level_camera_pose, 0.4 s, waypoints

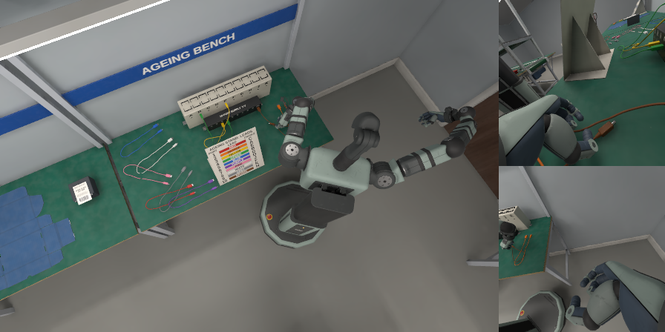R 928 1377 671, -71 60 -38, 0 54 84, 10, tips 14 23 91, 14 55 91, 6 37 62, -8 34 56. L 213 1685 810, -42 90 12, 29 0 96, 10, tips 14 -24 90, 14 -55 92, 5 -37 62, -9 -34 56. Base. Camera 2523, 2 95 30, 100 -2 0
R732844418429560462500554584010t500500500i500500500m500500500r500500500 L553921453458590512529500596010t500500500i500500500m500500500r500500500 B500500500

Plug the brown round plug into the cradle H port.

Rt500499500 L553921452458590513529500596010
